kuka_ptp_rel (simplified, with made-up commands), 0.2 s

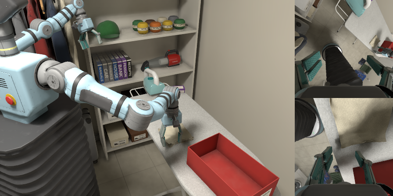R joints -6 70 88 66 -90 -35, 265 -539 929, -12 -7 -99, 55 -83 -1, 66. L joints 100 -13 17 25 -114 15, 520 17 1235, -8 -34 -94, -12 -93 35, 120. Torso joints 428. Camera -481 -766 1624, 78 36 -52, 40 -92 -3

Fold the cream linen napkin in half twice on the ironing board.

R: PTP_REL {A1 1.32, A2 -0.66, A3 -0.56, A4 -0.97, A5 -0.80, A6 1.62}
R: GRIP(68.7)
L: PTP_REL {A1 -0.62, A2 0.01, A3 1.38, A4 0.01, A5 -0.71, A6 0.31}
